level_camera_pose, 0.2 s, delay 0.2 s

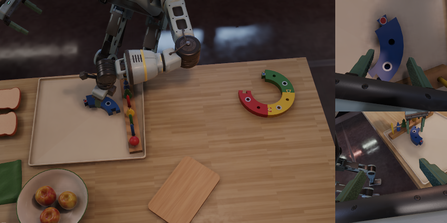R -572 1220 1213, 79 56 -25, -29 -2 -96, 110. L -298 1412 968, -22 97 10, 42 0 91, 68. Base. Camera 1464, -2 84 54, 100 2 0
R357805553579556475471498404110 L426853492478597510542500591068 B500500500

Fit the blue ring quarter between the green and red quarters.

L426860492
